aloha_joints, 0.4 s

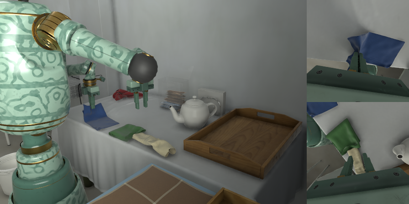R joints 48 62 -59 122 101 -109 15, 373 -285 140, 0 1 -100, 96 -27 0, 30. L joints 50 22 -77 111 91 -127 118, 338 64 75, 1 6 -100, -13 -99 -6, 3. Torso joints 347. Base. Camera -338 -1048 495, 68 66 -31, 68 -73 -5
[0.867, 0.386, -1.347, 1.946, 1.591, -2.211, 2.061, 0.03, 0.836, 1.080, -1.021, 2.137, 1.763, -1.909, 0.261, 0.27, 0.347, 0.000, 0.000, 0.000]

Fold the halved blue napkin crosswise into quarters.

[0.946, 0.215, -1.441, 1.822, 1.686, -2.293, 2.214, 0.05, 0.836, 1.080, -1.021, 2.137, 1.763, -1.908, 0.261, 0.27, 0.347, 0.000, 0.000, 0.000]
